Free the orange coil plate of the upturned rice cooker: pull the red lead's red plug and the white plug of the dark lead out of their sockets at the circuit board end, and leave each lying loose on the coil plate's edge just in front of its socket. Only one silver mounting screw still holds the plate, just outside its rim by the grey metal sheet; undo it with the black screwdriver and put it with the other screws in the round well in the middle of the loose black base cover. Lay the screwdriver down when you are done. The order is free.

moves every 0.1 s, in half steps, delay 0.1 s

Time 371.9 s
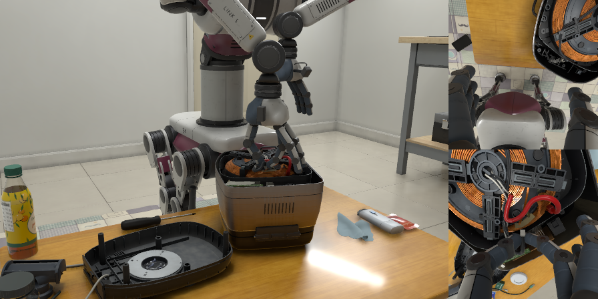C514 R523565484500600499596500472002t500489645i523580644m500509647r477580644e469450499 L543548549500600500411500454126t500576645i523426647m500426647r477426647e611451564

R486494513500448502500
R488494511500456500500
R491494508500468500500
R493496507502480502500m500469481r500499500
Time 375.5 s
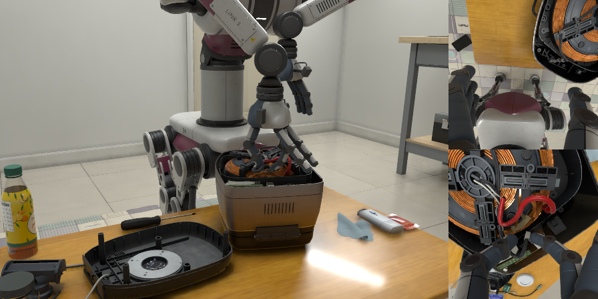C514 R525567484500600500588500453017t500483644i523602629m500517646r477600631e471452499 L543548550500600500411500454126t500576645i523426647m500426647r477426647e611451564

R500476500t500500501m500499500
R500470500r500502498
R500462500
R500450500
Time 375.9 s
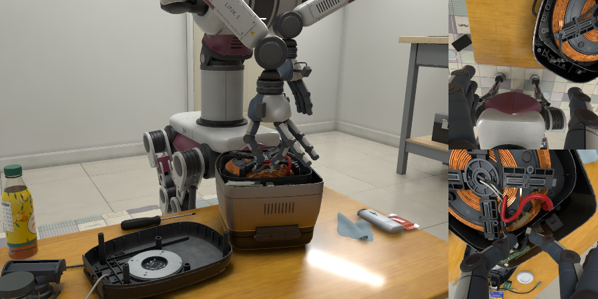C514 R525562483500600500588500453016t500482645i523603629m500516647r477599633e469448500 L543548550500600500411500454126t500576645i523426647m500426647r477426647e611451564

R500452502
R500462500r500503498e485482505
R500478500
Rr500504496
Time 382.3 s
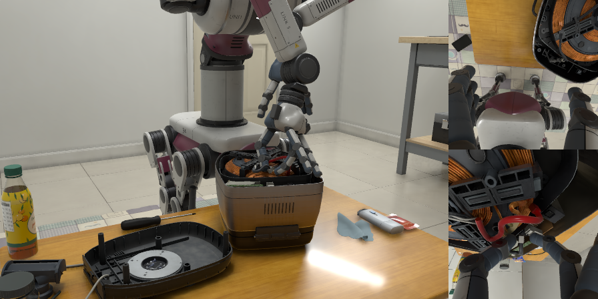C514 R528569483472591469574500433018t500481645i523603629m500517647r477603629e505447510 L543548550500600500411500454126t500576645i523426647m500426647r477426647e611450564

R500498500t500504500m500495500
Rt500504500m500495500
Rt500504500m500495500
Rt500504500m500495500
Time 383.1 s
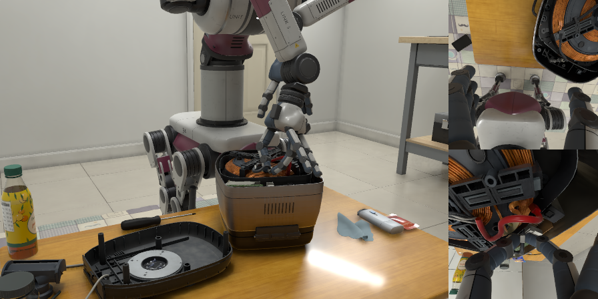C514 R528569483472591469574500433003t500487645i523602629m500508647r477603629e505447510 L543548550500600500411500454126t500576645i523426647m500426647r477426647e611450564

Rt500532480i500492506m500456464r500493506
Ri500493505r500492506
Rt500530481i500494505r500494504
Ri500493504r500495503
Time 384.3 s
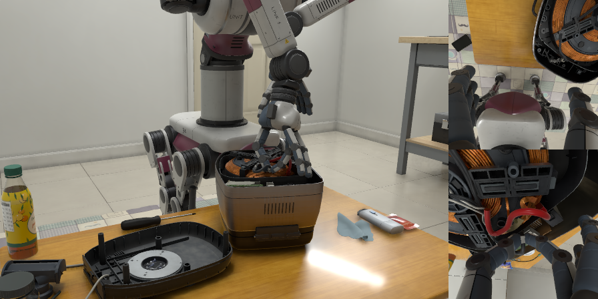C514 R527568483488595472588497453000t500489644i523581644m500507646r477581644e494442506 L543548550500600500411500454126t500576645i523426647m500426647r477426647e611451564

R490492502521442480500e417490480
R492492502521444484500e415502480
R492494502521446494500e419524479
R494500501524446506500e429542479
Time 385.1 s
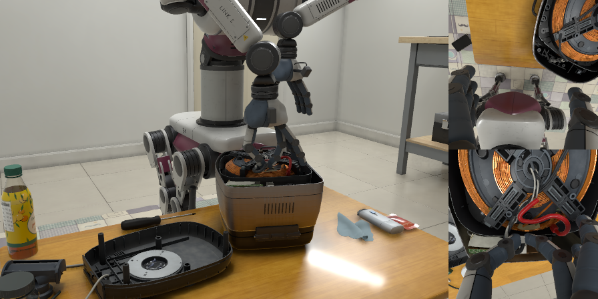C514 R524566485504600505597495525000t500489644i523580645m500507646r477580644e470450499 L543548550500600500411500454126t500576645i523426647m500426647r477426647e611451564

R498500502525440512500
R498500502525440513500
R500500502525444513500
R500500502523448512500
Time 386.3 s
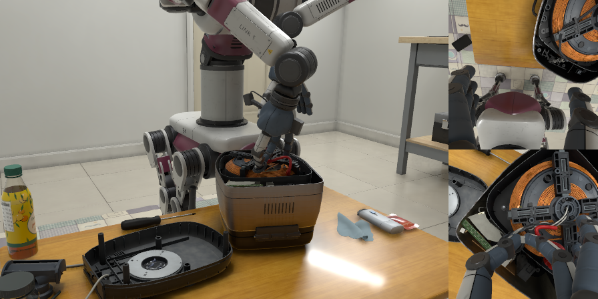C514 R522566485478593529561490579000t500489644i523579645m500507646r477580644e478463498 L543548550500600500411500454126t500576645i523426647m500426647r477426647e611451564

R505502503480544490500
R505502503476550490500
R504502501473554489500
R506500501475554487500
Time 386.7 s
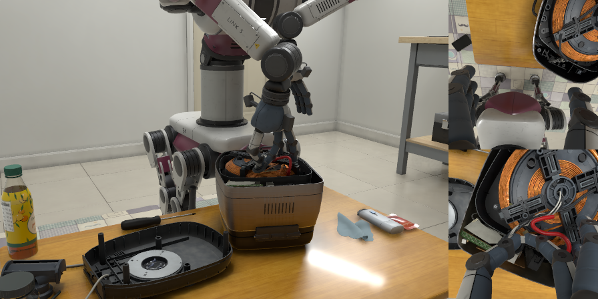C514 R523566485493598518583496555000t500489644i523579645m500507646r477580644e471456498 L543548550500600500411500454126t500576645i523426647m500426647r477426647e611451564

R506500501475552487500e489462504
R504502501475552488500
R505502503476554490500
R507502503476554494500
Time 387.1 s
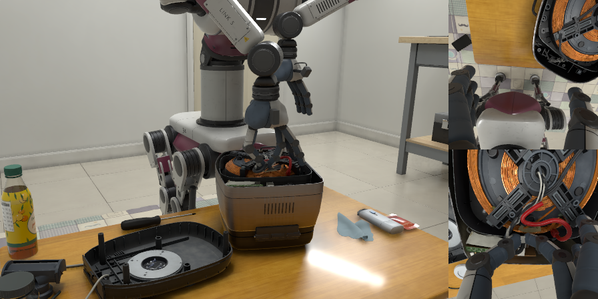C514 R524567485506600500598494520000t500489644i523579645m500507646r477580644e472447500 L543548550500600500411500454126t500576645i523426647m500426647r477426647e611451564

R506504501480550504500e577464520
R508508498486546511500
R506506499490536510500i500499500r500498500
R504504501491524508500
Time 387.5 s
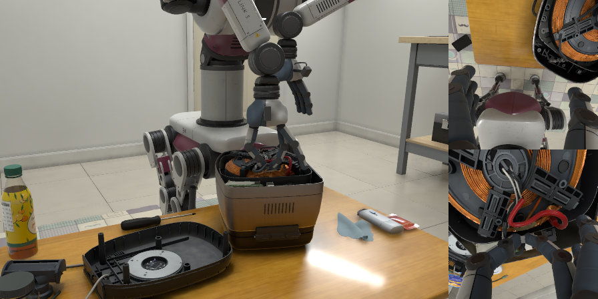C514 R526568485501599485599497485000t500489644i523579645m500507646r477580644e487442504 L543548550500600500411500454126t500576645i523426647m500426647r477426647e611451564

R502502500495512505500
hold
hold
hold
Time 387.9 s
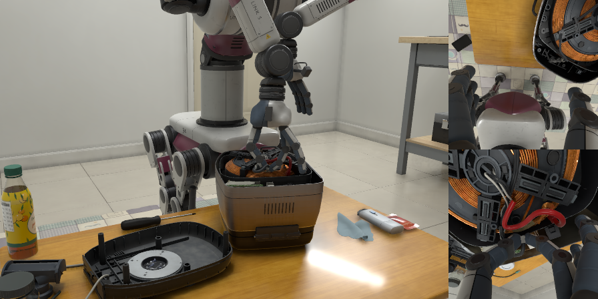C514 R526568485496598482597500477000t500490644i523578645m500507646r477578645e490441505 L543548550500600500411500454126t500576645i523426647m500426647r477426647e611451564

Rt500528483m500458468r500501500
Rt500518491i500509495m500472482r500508496
Rt500502498i500517490m500495496r500518490
Rt500494501i500517490m500507500r500518489
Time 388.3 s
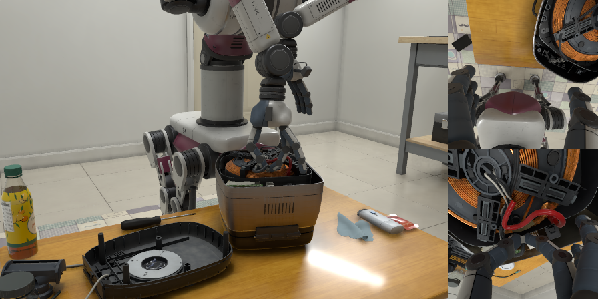C514 R526568485496598482597500478001t500489644i523582643m500508647r477582643e490441505 L543548550500600500411500454126t500576645i523426647m500426647r477426647e611451564

Rt500493501i500513491m500508500r500513491
Rt500494501i500510492m500508500r500510492
R500500500i500507494m500504500
Rt500499500m500501500
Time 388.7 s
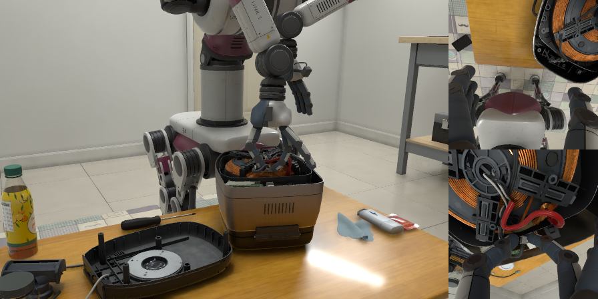C514 R526568485496598483597500478014t500483645i523599632m500516646r477600631e490441505 L543548550500600500411500454126t500576645i523426647m500426647r477426647e611451564

R500496500m500499500
R500488500
R500478500502500500500
R498472500504500499500
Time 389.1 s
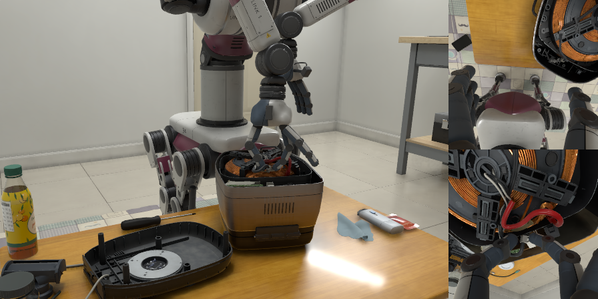C514 R526566485497598483597499478015t500483645i523602629m500515646r477602629e489440505 L543548550500600500411500454126t500576645i523426647m500426647r477426647e611451564

R498466500508500498500
R500454498516500497500
R500450498522502496500
R500458498522500496500
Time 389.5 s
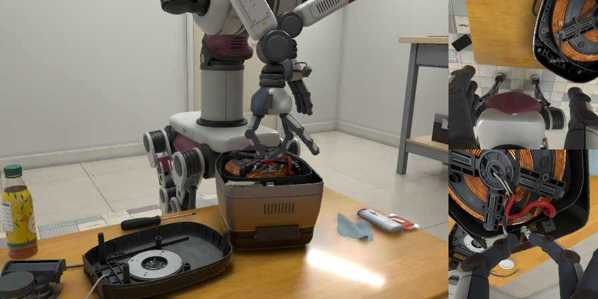C514 R526558485498600491597500477014t500483645i523602629m500515646r477602629e479437504 L543548550500600500411500454126t500576645i523426647m500426647r477426647e611451564

R500474498516500497500
R500488498
hold
hold
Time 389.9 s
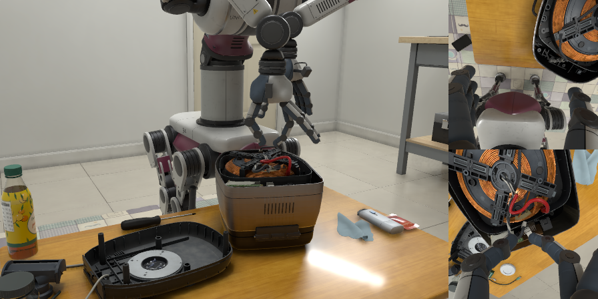C514 R526553485500600500597500477014t500483645i523602629m500515646r477602629e474438503 L543548550500600500411500454126t500576645i523426647m500426647r477426647e611451564

hold
Rt500499501m500501501
Rt500487504m500513504
Rt500468506m500534505
Rt500451502m500549501
Rt500454497m500546496
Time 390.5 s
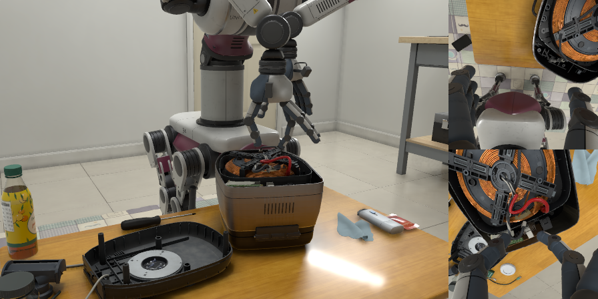C514 R526553485500600500597500477068t500458651i523602629m500544652r477602629e474438503 L543548550500600500411500454126t500576645i523426647m500426647r477426647e611451564

hold
Rt500481494
Rt500491497
Rt500495498
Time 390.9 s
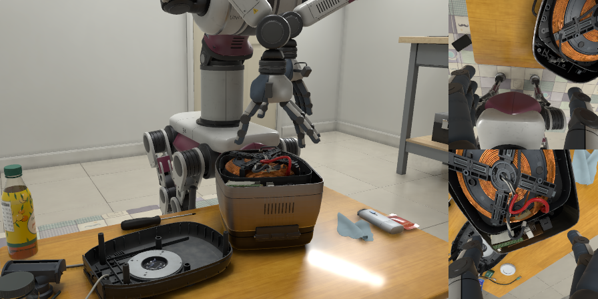C514 R526553485500600500597500477126t500427646i523602629m500573647r477602629e474438503 L543548550500600500411500454126t500576645i523426647m500426647r477426647e611451564

R496500501500496498500t500504499m500494500
R487500505500490498500t500511499m500488500
R469502508500480500500t500511500m500488500
R447504512500464502500t500510499m500489499e451498499
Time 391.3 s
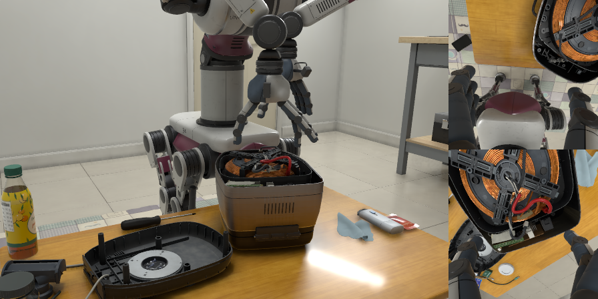C514 R523553485500600499599500485110t500435645i523602629m500562647r477602629e471437503 L543548550500600500411500454126t500576645i523426647m500426647r477426647e611451564

R426506516500448500500t500507500m500489500e429498502
R410506519500436500500t500506500m500489500e416496506
R400506521500430500500t500506500m500488500e409496512
R397508524500428502500t500507499m500488496e405500516
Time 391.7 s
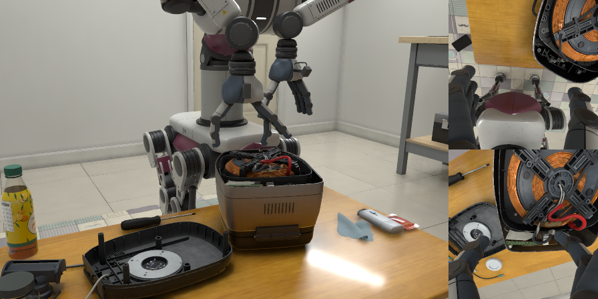C514 R505554489501600499596499529089t500442645i523602629m500549647r477602629e454436504 L543548550500600500411500454126t500576645i523426647m500426647r477426647e611451564

R396508522500428502500t500508499m500488491e405502523
R396506522500428502500t500508500m500487485e406502528
R397508524500428502500t500509499m500489488e405504535
R398512522500426502500t500509495m500496493e408508538
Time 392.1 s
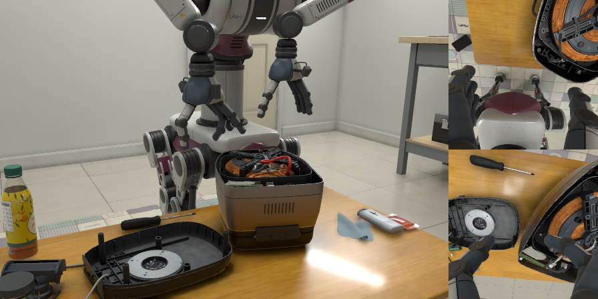C514 R485556493501600500573499569067t500449645i523602629m500534635r477602629e438437507 L543548550500600500411500454126t500576645i523426647m500426647r477426647e611450564

R402516521500426502500t500510492m500497497e416510539
R408534522500426502500t500509489m500498499
R418556518500424502500t500512487
R426574516498424502500t500510496i500499501m500493498r500499501
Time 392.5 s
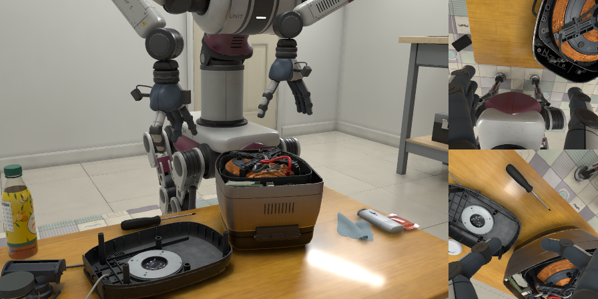C514 R463563498501600500519499598048t500464634i523602629m500530631r477602629e418441516 L543548550500600500411500454126t500576645i523426647m500426647r477426647e611450564

R434580515498428500500t500496503i500501500m500499500r500501500e487542496
R438582514500434500500t500498501e494546491
R441580513500444502500t500500496e500546488
R447572510498460502500t500504495
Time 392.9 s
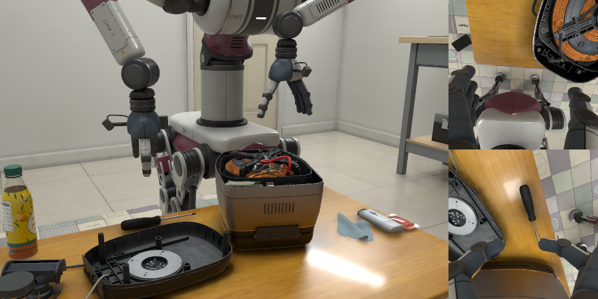C514 R449581501500600501471499596044t500466632i523603629m500528631r477602630e417451514 L543548550500600500411500454126t500576645i523426647m500426647r477426647e611451564

R457558508498478500500t500504497
R469540508500490500500t500506499i500497503m500489496r500499501
R483524505t500498500i500499500m500501500r500501499
R492510502t500501500m500502501
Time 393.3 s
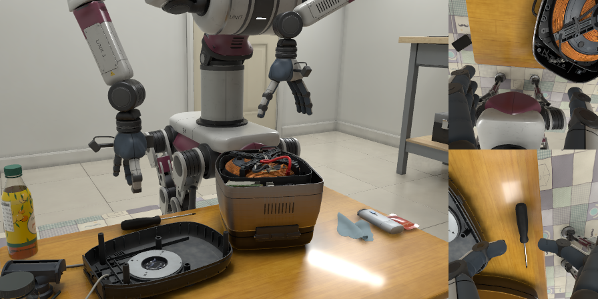C514 R443590502500600501461500592036t500470629i523602630m500524629r477601631e417456513 L543548550500600500411500454126t500576645i523426647m500426647r477426647e611451564

Ri500501499
Ri500504496r500502498
Ri500504496m500501500
hold
Ri500502498
hold
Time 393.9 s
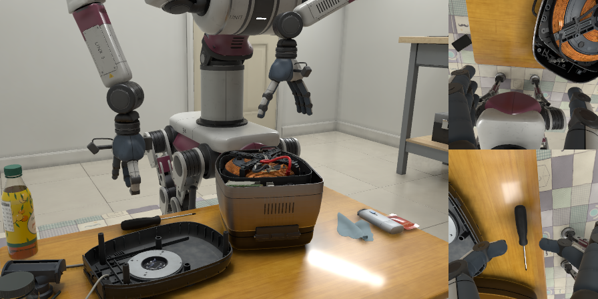C514 R442590502500600500461500592040t500470629i523599632m500528631r477601631e417457513 L543548550500600500411500454126t500576645i523426647m500426647r477426647e611451564

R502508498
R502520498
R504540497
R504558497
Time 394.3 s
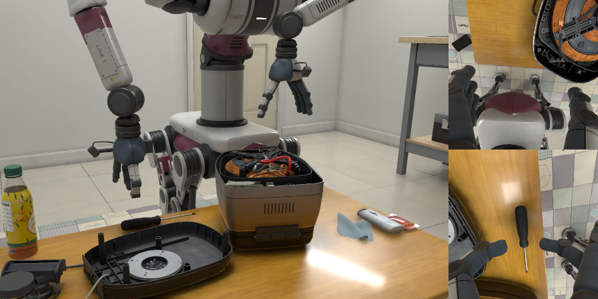C514 R443595502500600501461500592041t500470629i523599632m500528631r477601631e419461511 L543548550500600500411500454126t500576645i523426647m500426647r477426647e611451564

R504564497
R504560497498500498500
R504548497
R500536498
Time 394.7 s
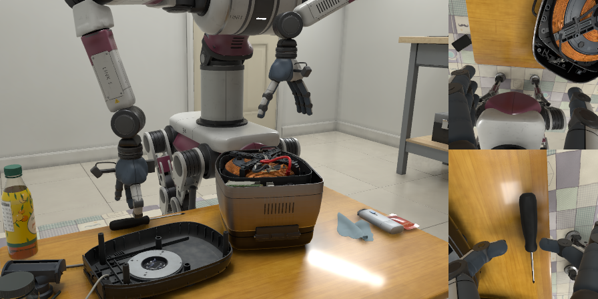C514 R443607501501600500461500592041t500470629i523599632m500528631r477601631e424472508 L543548550500600500411500454126t500576645i523426647m500426647r477426647e611451564

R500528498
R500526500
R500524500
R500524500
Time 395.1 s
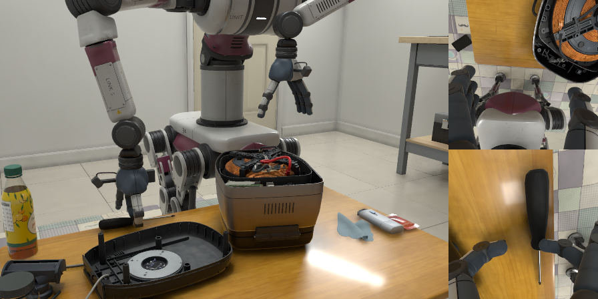C514 R443612502500600500461500592039t500470629i523599632m500527626r477601631e426477508 L543548550500600500411500454126t500576645i523426647m500426647r477426647e611451564

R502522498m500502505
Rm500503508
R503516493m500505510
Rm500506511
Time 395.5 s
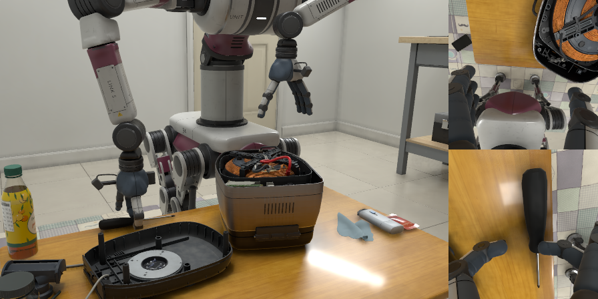C514 R443613502500600501461499592038t500470630i523599632m500526623r477601631e427477507 L543548550500600500411500454126t500576645i523426647m500426647r477426647e611451564

Rm500506513
Rm500507513
Rm500508514
R503514493m500509514
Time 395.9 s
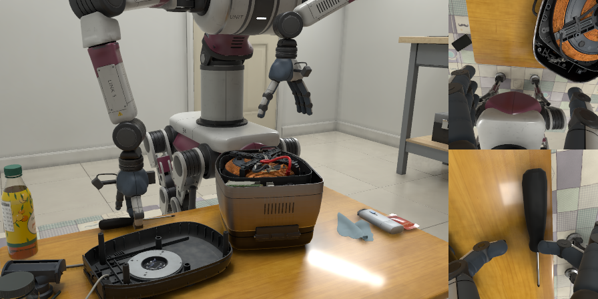C514 R443612502500600501461499592038t500470630i523599632m500526625r477601631e428477507 L543548550500600500411500454126t500576645i523426647m500426647r477426647e611451564

R503504493
R501484494e469490516
R501456496m500510510e457464521
R498430500e454442523
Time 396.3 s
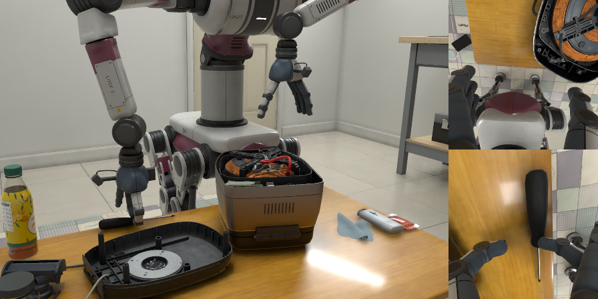C514 R443607501500600500461500592044t500470630i523599632m500532638r477601631e424472508 L543548549500600500411500454126t500576645i523426647m500426647r477426647e611451564

R500412500m500499497e460428524
R500420502m500495493e466432525
R500442502m500494493
R499468504t500500499
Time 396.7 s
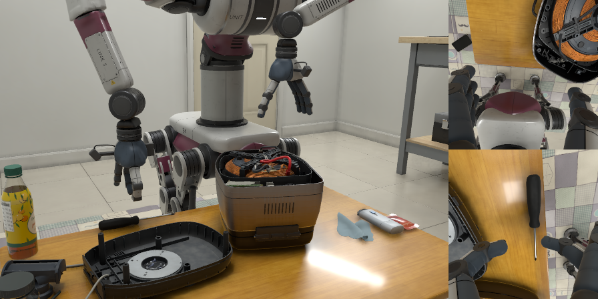C514 R443592501501600499461501592042t500470630i523599632m500530633r477601631e416459513 L543548550500600500411500454126t500576645i523426647m500426647r477426647e611450564

R500486502m500499498
hold
hold
hold
R490506502
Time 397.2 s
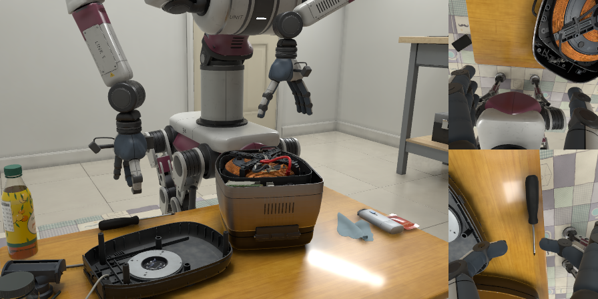C514 R443590501501600499461501592040t500470629i523599632m500529631r477601631e416457513 L543548550500600500411500454126t500576645i523426647m500426647r477426647e611451564

R480512502500500502500
R464522501
R451532501
R445544502e500530498
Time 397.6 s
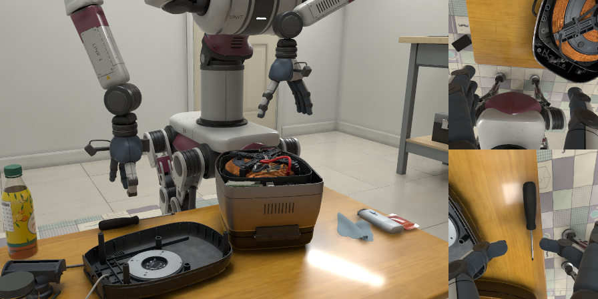C514 R438593501500600500461500592041t500470629i523599632m500529631r477601631e415460514 L543548550500600500411500454126t500576645i523426647m500426647r477426647e611451564

R451550501e503538495
R469554500500500502500e511546492
R486554501e515550491
R496546501e513544493
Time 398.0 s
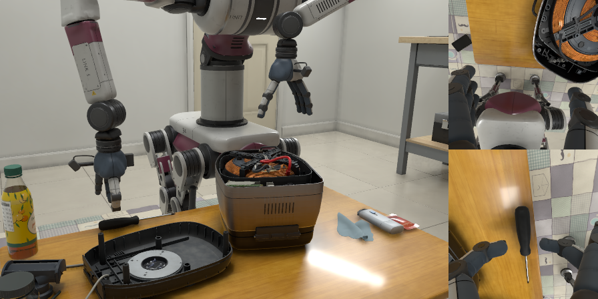C514 R430604502499600500461500592041t500470629i523599632m500529631r477601631e418469512 L543548549500600500411500454126t500576645i523426647m500426647r477426647e611450564

R498538500e511534494
R500530498e509528496
R500526500e508524498
R500522500e508520498
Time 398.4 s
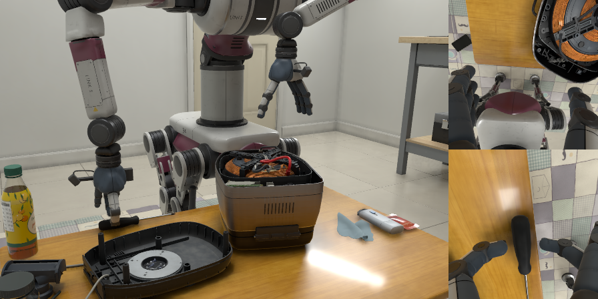C514 R429612502499600500461500592041t500470629i523599632m500529631r477601631e420475511 L543548549500600500411500454126t500576645i523426647m500426647r477426647e611450564

R498520502e507518497
R500512500e504510499
Re502504500
Re496500503
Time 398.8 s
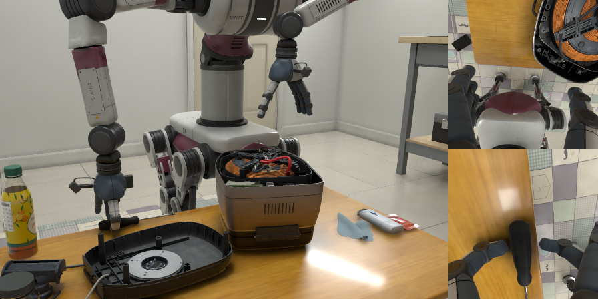C514 R429615502499600500461500592041t500470629i523599632m500529631r477601631e422478510 L543548549500600500411500454126t500576645i523426647m500426647r477426647e611450564

hold
hold
hold
hold
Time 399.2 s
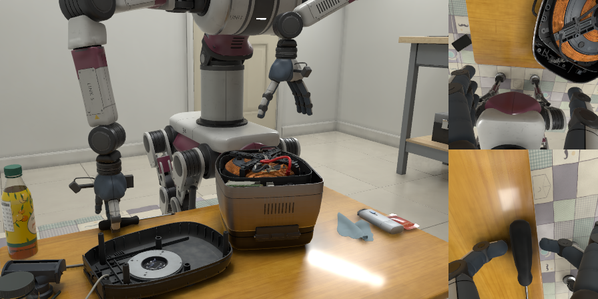C514 R429615502499600500461500592041t500470629i523599632m500529631r477601631e421478511 L543548550500600500411500454126t500576645i523426647m500426647r477426647e611451564

Rt500505500m500495500r500502498
hold
Rm500495500
Rt500503500m500495500
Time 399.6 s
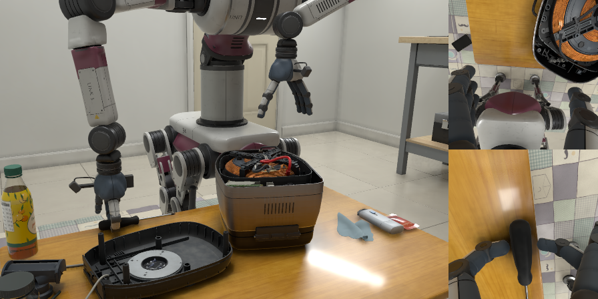C514 R429615502499600500461500592032t500474629i523599632m500524631r477600631e421478511 L543548550500600500411500454126t500576645i523426647m500426647r477426647e611451564

Rt500502500m500495500
Rt500502500m500495500
Rt500503500m500495500
Rt500504500m500495500
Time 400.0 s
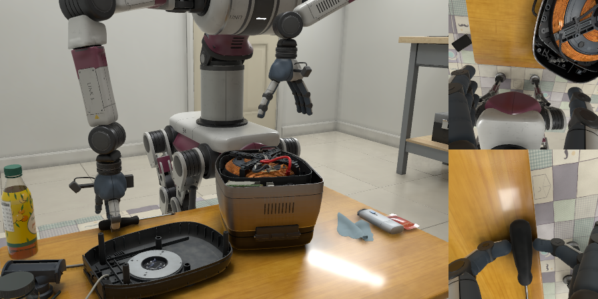C514 R429615502499600500461500592025t500476629i523599632m500519631r477600631e421478511 L543548550500600500411500454126t500576645i523426647m500426647r477426647e611451564

Rt500499500m500499500
Rt500505497i500502498m500491495r500501499
Rt500511494i500499501m500482489r500498502
Rt500516491i500496503m500476484r500495504
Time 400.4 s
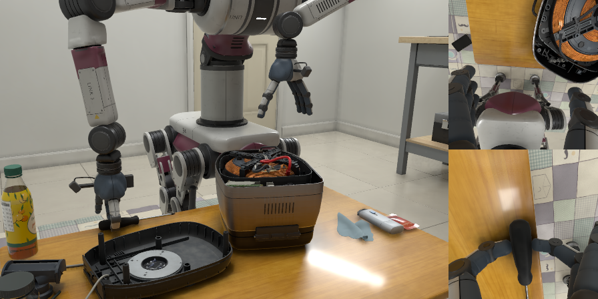C514 R429615502499600500461500592022t500477629i523599633m500517630r477600632e421478511 L543548550500600500411500454126t500576645i523426647m500426647r477426647e611451564

Rt500515492i500494504m500478487r500493505
Rt500517491i500494504m500479489r500493505
Rt500518490i500493504m500481491r500493505
Ri500493504m500481492r500493504
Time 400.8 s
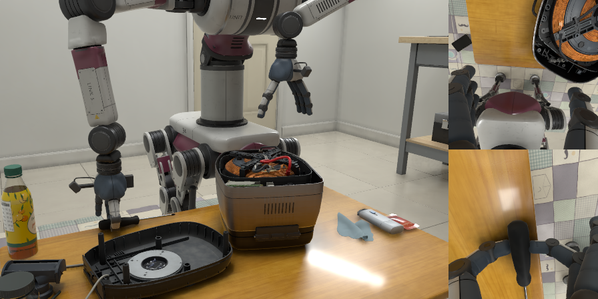C514 R429615502499600500461500592018t500477629i523592637m500513627r477592637e421478511 L543548550500600500411500454126t500576645i523426647m500426647r477426647e611451564

Ri500493504r500493504
R500498500i500493504m500480491
R500488500t500517489i500493504m500480490r500494503
R500476498i500493503
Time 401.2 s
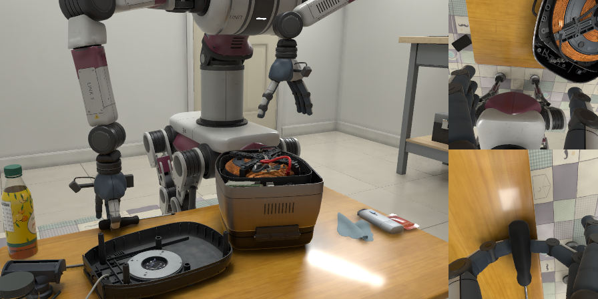C514 R429614502499600500461500592018t500478630i523583643m500514628r477584642e421477511 L543548550500600500411500454126t500576645i523426647m500426647r477426647e611451564

R502452489e497454496
R505430483t500517488i500497501r500496502e508432490
R510416466e511420492
R511412453e491426508
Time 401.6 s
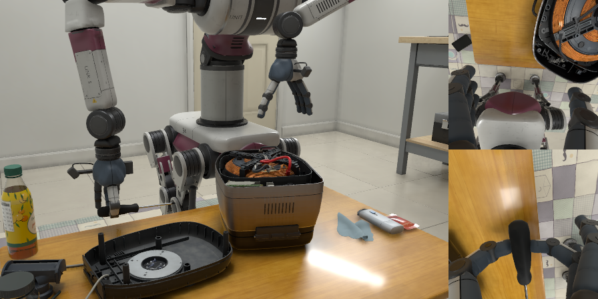C514 R430600497499600499461500592018t500478629i523578645m500514628r477579645e421464510 L543548550500600500411500454126t500576645i523426647m500426647r477426647e611451564

R514412446e472436524
R518412446502500500500
R518410444
R517412442
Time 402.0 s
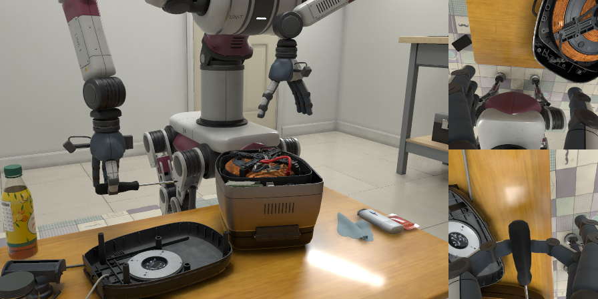C514 R434581486499600500461500592018t500478629i523578645m500514628r477578645e415452515 L543548550500600500411500454126t500576645i523426647m500426647r477426647e611451564

R515412442500504500500m500480491
R515412442500514500500
R516418446500536500500e520454500
R518426456502562500500e569430476 Lt500496500i500504500m500504500r500504500
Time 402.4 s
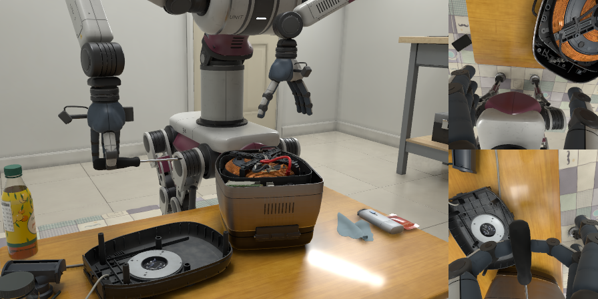C514 R437563474500600500473500596018t500479629i523578645m500515629r477578645e415442518 L543548550500600500411500454126t500576645i523426647m500426647r477426647e611451564

R526438468500580500500e607416465 L495496497495498505500t500488500i500512500m500512500r500512500
R538448485500590500500e613422472 L490488492488496512500t500488500i500512500m500512500r500512500
R550458505500594500500e604438482 L483480487481492520500t500490500i500511500m500511500r500511500
R560462515500594500500e604444490 L476472482475488527500t500493500i500511500m500511500r500511500
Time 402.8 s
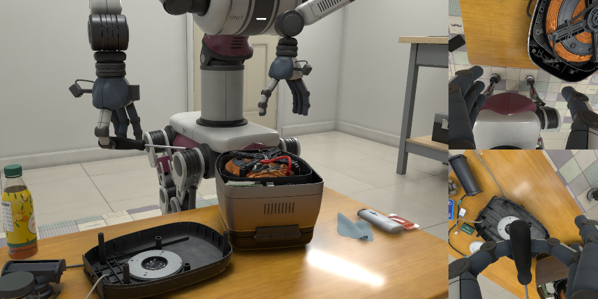C514 R445552471500600500535500594018t500479629i523578645m500515629r477578645e437426513 L541545548492599492413489452107t500564645i523439647m500439647r477439647e614450566

R565466520502594500500e605452496 L474472481472486532500t500494500i500511500m500511500r500511500
R565466522502594500500e606458502 L474472481470488532500t500494500i500511500m500511500r500511500
R565468522502594500500e607464508 L472472481470488532500t500493500i500511500m500511500r500511500
R565464520500594500500e607466516 L472470481470488532500t500492499i500511500m500511500r500511500
